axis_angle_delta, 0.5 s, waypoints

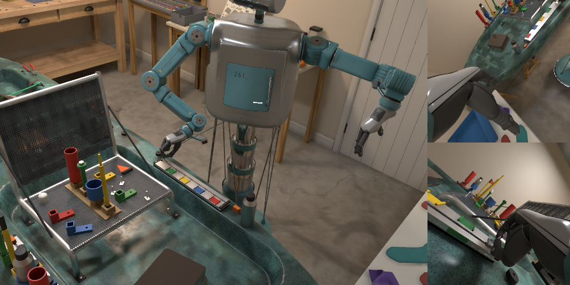R 296 -311 22, 45 -34 -83, 65 -51 56, 0, tips 17 37 106, 20 53 108, 6 45 62. L 431 460 355, -23 20 -95, -73 61 31, 96, tips 15 12 123, 21 -106 124, 4 -106 125. Base. Camera 1650 159 1066, -82 -15 -55, -23 97 6

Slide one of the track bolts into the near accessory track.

right position: -0.3 0.1 -0.7; rotation: 0.66 0.75 -0.08 6.2; gripper: 0.0; thumb: 0.0 0.3 -0.2; index: 0.0 -0.3 -0.2; middle: 0.0 0.0 0.0
